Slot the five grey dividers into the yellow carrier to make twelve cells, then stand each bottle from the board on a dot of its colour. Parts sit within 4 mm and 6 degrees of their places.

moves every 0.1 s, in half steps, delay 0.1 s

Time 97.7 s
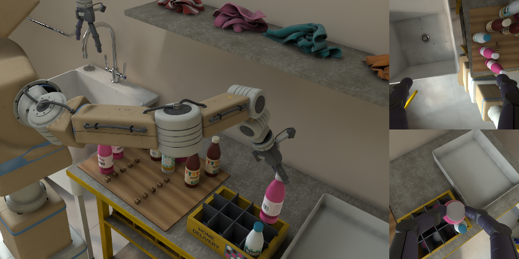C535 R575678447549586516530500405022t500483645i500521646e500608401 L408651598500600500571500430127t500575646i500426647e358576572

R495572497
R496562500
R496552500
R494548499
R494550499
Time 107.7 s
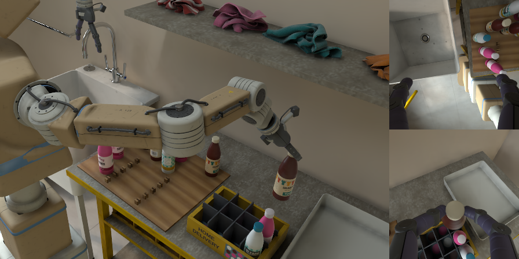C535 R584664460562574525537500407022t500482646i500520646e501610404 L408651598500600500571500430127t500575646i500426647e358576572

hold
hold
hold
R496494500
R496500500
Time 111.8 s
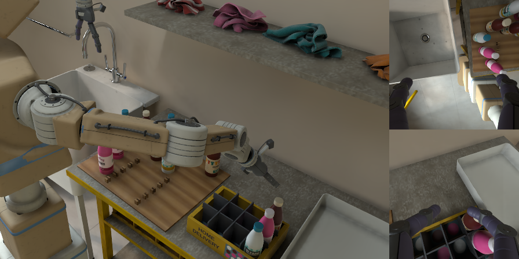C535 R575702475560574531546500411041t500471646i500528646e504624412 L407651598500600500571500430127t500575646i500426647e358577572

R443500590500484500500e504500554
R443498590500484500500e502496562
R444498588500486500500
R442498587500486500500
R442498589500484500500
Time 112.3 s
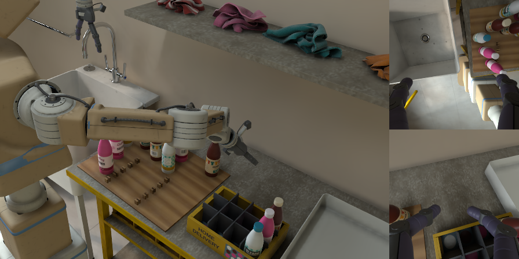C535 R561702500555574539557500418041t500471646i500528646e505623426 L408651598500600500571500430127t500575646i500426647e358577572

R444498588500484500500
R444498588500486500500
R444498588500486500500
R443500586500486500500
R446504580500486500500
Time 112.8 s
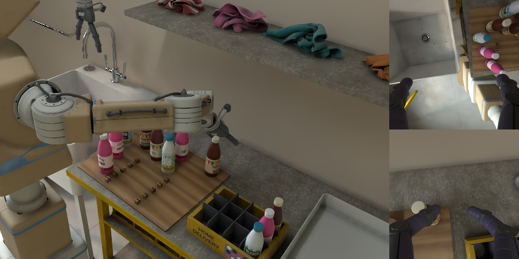C535 R546703525549574546568500427041t500471646i500528646e502625444 L407651598500600500571500430127t500575646i500426647e358576572

R460516561500490500500
R477524533502494501500
R487516513
hold
hold
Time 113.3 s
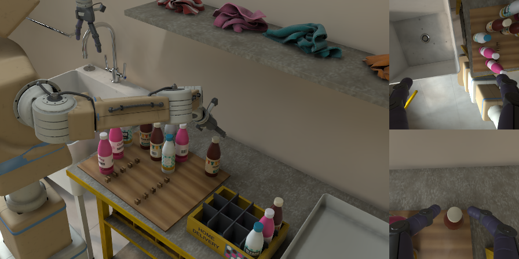C535 R537708540544575550574501433041t500471646i500528646e497629455 L407651598500600500571500430127t500575646i500426647e358576572

hold
R499496497
hold
R499508497499500497500
R500530496
R500540496t500504500i500496500
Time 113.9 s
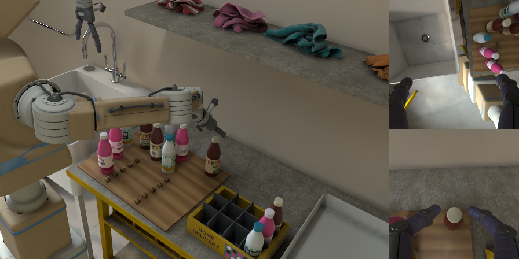C535 R537709540545574549574500433041t500471646i500528646e496630456 L407651598500600500571500430127t500575646i500426647e358576572

R497536496
R497522496t500504500i500496500
Rt500504500i500496500
R497498496t500504500i500496500
Rt500504500i500496500
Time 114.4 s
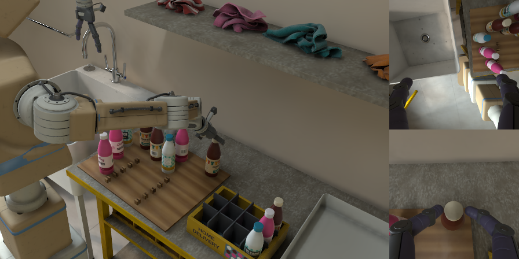C535 R537717540545574549574500433032t500476646i500524646e495635457 L407651598500600500571500430127t500575646i500426647e358576572

R498498499500498500500t500504500i500496500
Rt500499500i500496500
R497496496t500503499i500496499
Rt500511496i500484494
Rt500520492i500474488
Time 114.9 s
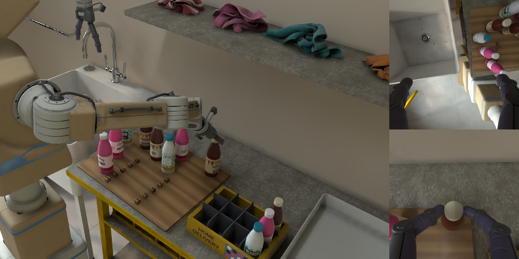C535 R537717540545574550575500433026t500478646i500520646e495635457 L407651598500600500571500430127t500575646i500426647e358576572

Rt500522491i500471486
Ri500471486
R500498496
hold
hold
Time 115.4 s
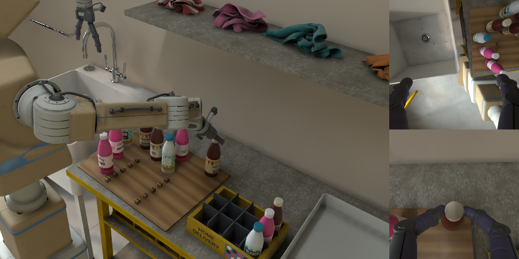C535 R538717540545574550575500433022t500481645i500519646e495635457 L407651598500600500571500430127t500575646i500426647e358576572

hold
R497486496
R497472496
R501450494501502498500
R503430486
R506422470500504500500
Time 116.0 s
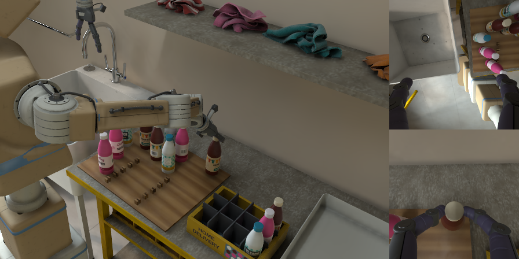C535 R538712539545574550574500433022t500481645i500519646e496632455 L408651598500600500571500430127t500575646i500426647e358576572

R513424453500506500500
R523436433500510500500
R527454420499512502500
R533464409500512500500
R533472403500512500500
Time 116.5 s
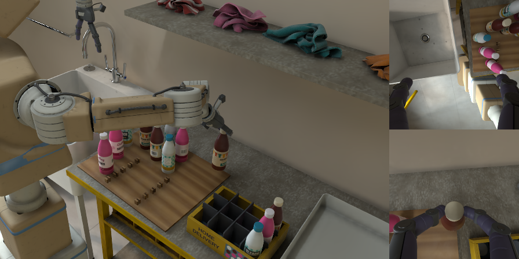C535 R544694522549574546569500427022t500481645i500519646e504619436 L407651598500600500571500430127t500575646i500426647e357576572

R533476398500514500500
R533478398500514500500
R533482404500514500500
R533484404499514502500
R529486416498512499500
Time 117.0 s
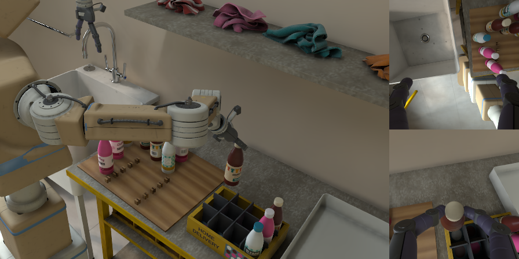C535 R553690497554574540560500420022t500481645i500519646e504617417 L408651598500600500571500430127t500575646i500426647e358576572

R524490427498510499500
R514494451500506500500
R508494471500504500500
R503494486
hold
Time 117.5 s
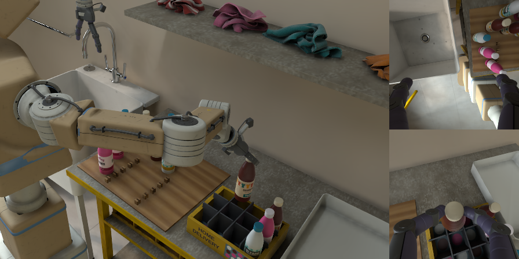C535 R560689480557574535553500415022t500481645i500519646e502618405 L408651598500600500571500430127t500575646i500426647e358577572

R496494500
hold
hold
hold
R495494502
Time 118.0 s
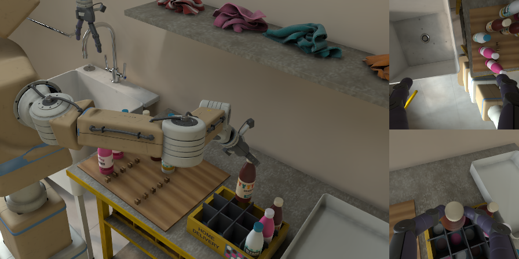C535 R560689479557574535553500415022t500481645i500519646e502618405 L408651598500600500571500430127t500575646i500426647e358577572

hold
hold
hold
R496498500
R496502500
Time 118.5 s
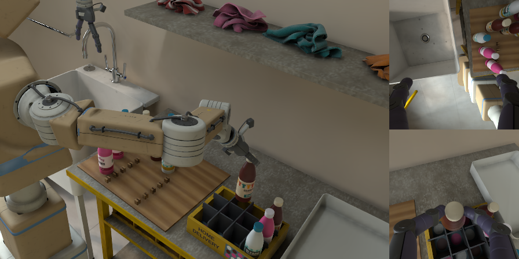C535 R560689480557574535553500415022t500481645i500519646e502618405 L408651598500600500571500430127t500575646i500426647e358577572

R496510500
R496518498e504500513
R496524498e503504513
R496526500
R496532500
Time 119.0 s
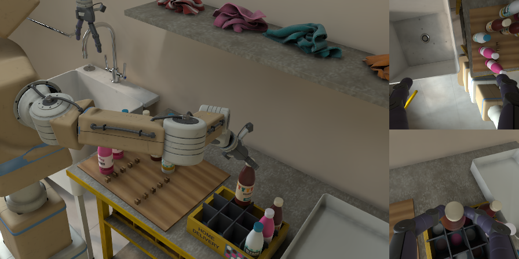C535 R560694480557574535553500415022t500481645i500519646e503620406 L408651598500600500571500430127t500575646i500426647e358577572

R496538498
R496548498
R496554500
R496552500
R496546500
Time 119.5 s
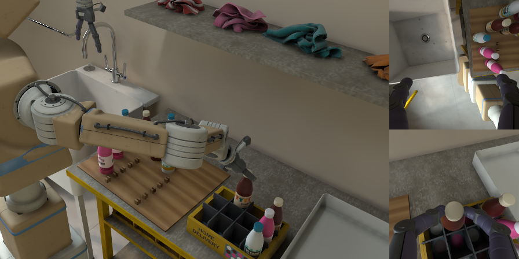C535 R560707480557574535553499415022t500481645i500519646e503625409 L408651598500600500571500430127t500575646i500426647e358577572

R495534497
R496520498t500515494i500477490
R496508500t500505498i500492497
R496502500t500499500i500501500
Rt500497500i500503500
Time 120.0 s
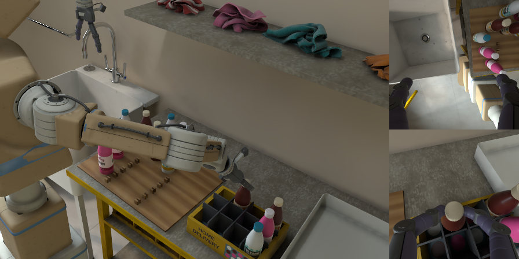C535 R560716480557574535553500415023t500480645i500520646e504629412 L408651598500600500571500430127t500575646i500426647e358577572

R496498498t500495500i500504500
Rt500493500i500507500
hold
R496494500
R496472500t500499501
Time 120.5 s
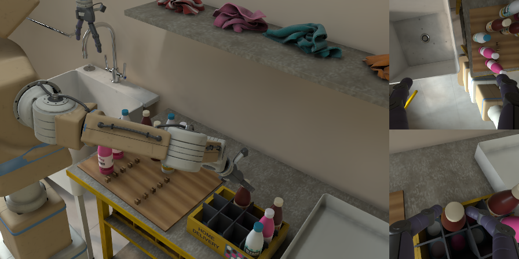C535 R560717480557574535553500415037t500473645i500527646e504629412 L408651598500600500571500430127t500575646i500426647e358577572

R492446503
R476432517499498502500
R458432535498494504500
R440456553497494505500
R426482566496492504500
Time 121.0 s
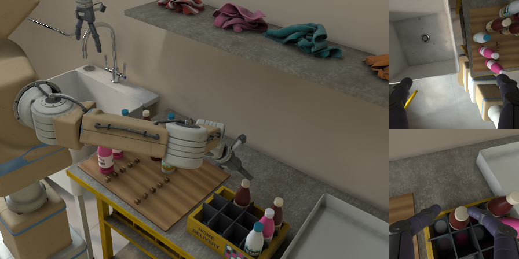C535 R554703485555575537555500417040t500472646i500528646e504623412 L407651598500600500571500430127t500575646i500426647e358577572

R421498572495492506500e509492572
R419500571495492506500e505490579
R420500569496492504500
R421500568497492505500
R419500567497492505500
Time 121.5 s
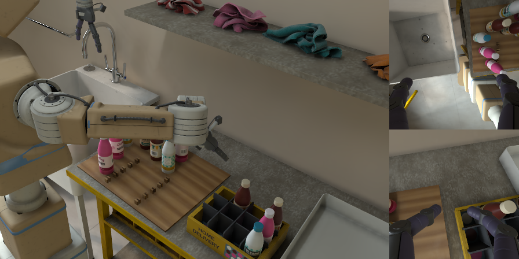C535 R535703503549579537561500421040t500472646i500528646e505621427 L408651598500600500571500430127t500575646i500426647e358576572

R420500570496492504500
R421502568496492504500
R421500568496492504500
R421500568496492504500
R423500569496492504500
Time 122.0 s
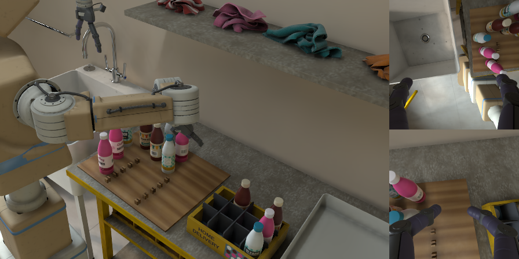C535 R513704522542582538567500426040t500472646i500528646e500622449 L407651598500600500571500430127t500575646i500426647e358576572

R424502567497492505500
R425506565497492505500
R444516545496494503500
R465526525499496502500
R484518510
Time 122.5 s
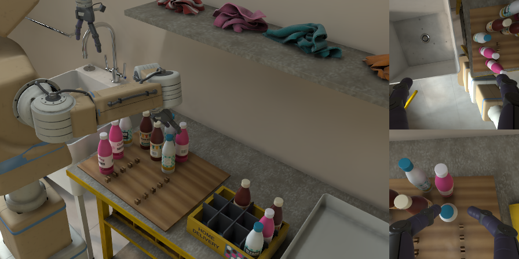C535 R494707540536585537572500430040t500472646i500528646e488624469 L407651598500600500571500430127t500575646i500426647e358576572

R496506500500498500500
hold
hold
hold
hold
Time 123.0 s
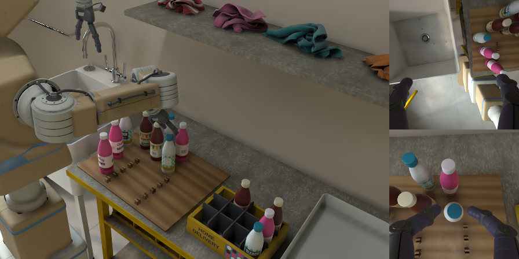C535 R492710542536586537573500431040t500472646i500528646e487626470 L407651598500600500571500430127t500575646i500426647e357576572

R500498496
R503498495
hold
hold
hold
R497508496
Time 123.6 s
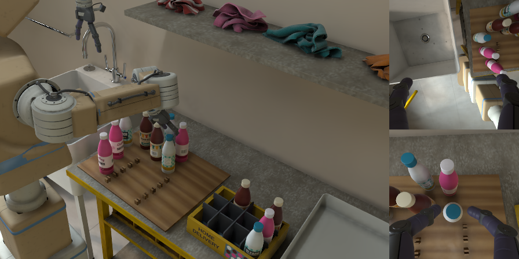C535 R492710541536586537573500431040t500472646i500528646e487626470 L407651598500600500571500430127t500575646i500426647e357576572

R496522498
R496526498
R497526496t500506500i500496501
R499524497
R499520497t500506500
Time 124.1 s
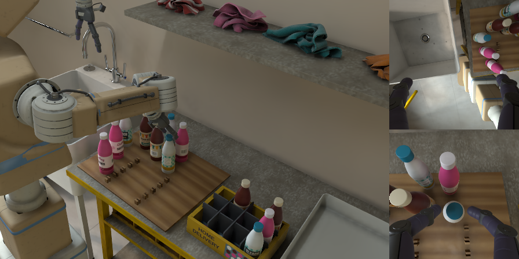C535 R492715542536586537573500431038t500473646i500528646e486630470 L407651598500600500571500430127t500575646i500426647e357576572

R497510496t500506500i500495500
Rt500506500i500494500
Rt500506500i500494500
Rt500502499i500498499
Rt500509496i500486495
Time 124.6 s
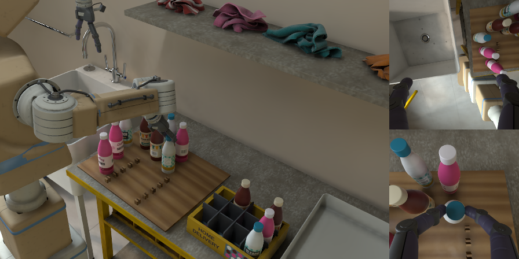C535 R492719542536586537573500431025t500481647i500523648e486632471 L407651598500600500571500430127t500575646i500426647e357576572

Rt500517492i500474489
R499496497t500522490i500468485
R499494497
R499492497i500468485
R499484497t500521490
R500472496
R502450492
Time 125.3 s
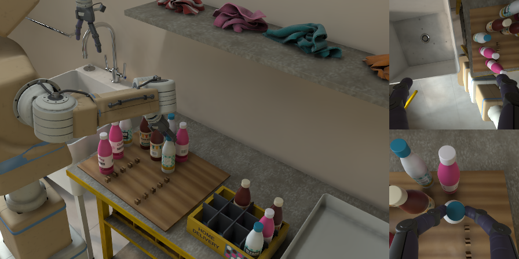C535 R492718542536586537573500432022t500483646i500521646e486631471 L407651598500600500571500430127t500575646i500426647e357576572

R507432486
R518420473499502502500
R531418460499504502500e527444464
R543428446500506500500
R552438432500508500500
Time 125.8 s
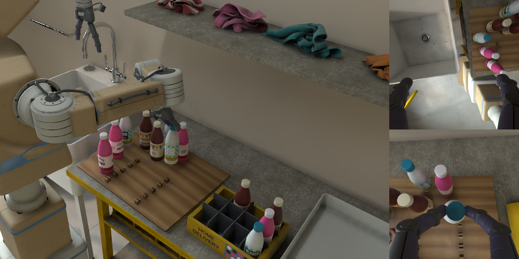C535 R496701537535586537572500431022t500483646i500521646e491620465 L407651598500600500571500430127t500575646i500426647e357576572

R560446425500508500500
R563454420498508499500
R564456418498508499500
R566456419499508502500
R565456421500506500500
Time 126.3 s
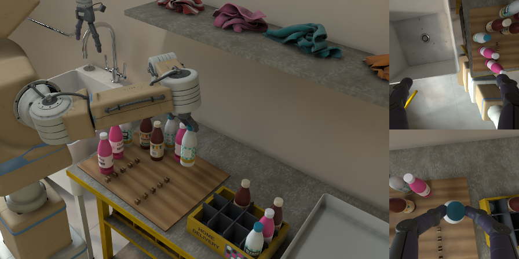C535 R513687516538586535567500426022t500483646i500521646e501611443 L407651598500600500571500430127t500575646i500426647e358577572

R563458420500508500500
R563458420498508499500
R562456421498508499500
R561456423500508500500e496488437
R563458420500508500500e492490436
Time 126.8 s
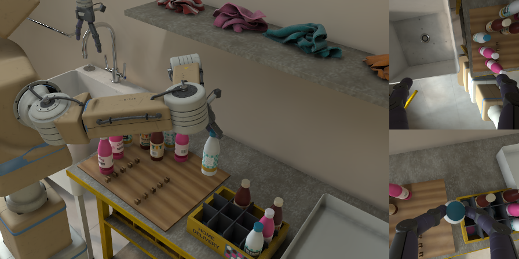C535 R531676495540586532562500421022t500483646i500521647e504608420 L408651598500600500571500430127t500575646i500426647e358577572

R563460420500508500500
R563466420498508499500
R563472420498508499500
R561478423501508498500
R557484428501508498500
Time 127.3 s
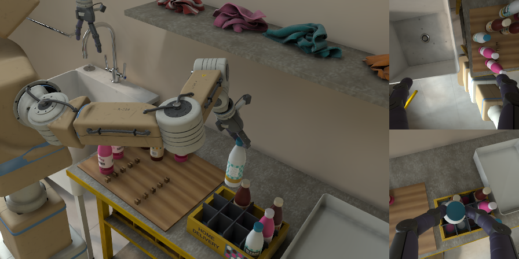C535 R550668472542586529556501417022t500483646i500521647e501608403 L408651598500600500571500430127t500575646i500426647e358577572

R547490438498506499500
R532492458498504499500
R516494477
R504494488
R497494496499502497500
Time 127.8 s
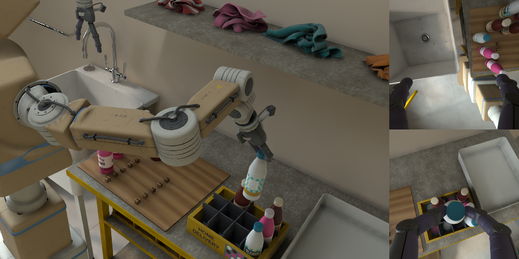C535 R562666458543586527552501415022t500483646i500521646e499610397 L408651598500600500571500430127t500575646i500426647e358577572

hold
hold
hold
hold
R493496501
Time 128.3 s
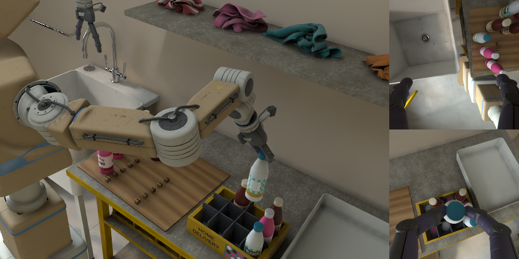C535 R562666457544586526551500414022t500483646i500521646e499610397 L408651598500600500571500430127t500575646i500426647e358577572

R492494503
hold
R495494502
hold
hold
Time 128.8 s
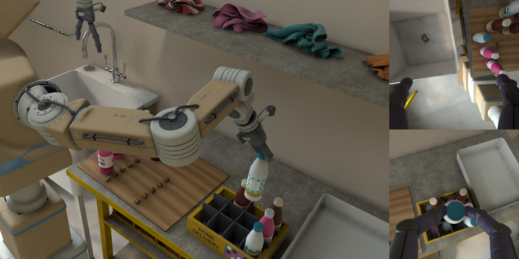C535 R562666458544586526551500414022t500483646i500521646e499610397 L408651598500600500571500430127t500575646i500426647e358577572

R496504498
R496518498
R496536498
R497556496
R499570497
